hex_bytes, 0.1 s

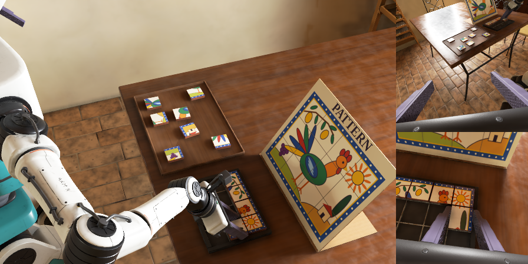R 109 1032 648, 53 83 18, 34 0 -94, 49. L -597 828 1228, 82 55 -14, -18 2 -98, 128. Camera 1066, 0 72 69, 100 0 0

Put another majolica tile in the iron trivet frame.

7F8805810800800800B02800800800800800800000
